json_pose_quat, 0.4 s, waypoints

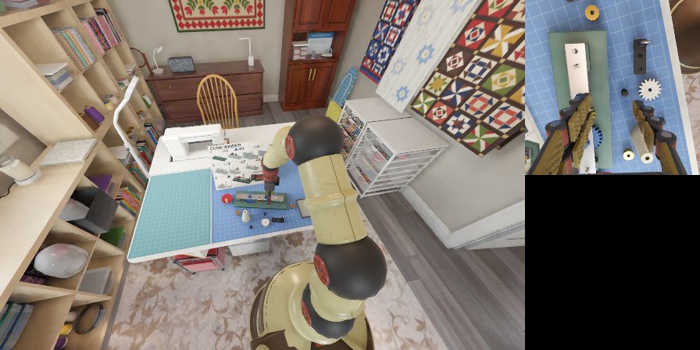R 550 -12 162, 0 -1 -100, -94 33 0, 54. Camera 51 170 988, 61 -18 -77, -28 -96 0
{"arm": {"position": [0.550, -0.012, 0.162], "rotation": [0.001, 0.578, -0.816, 0.003], "gripper": 0.054}}

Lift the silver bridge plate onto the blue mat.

{"arm": {"position": [0.621, 0.016, 0.159], "rotation": [0.004, 0.578, -0.816, 0.000]}}
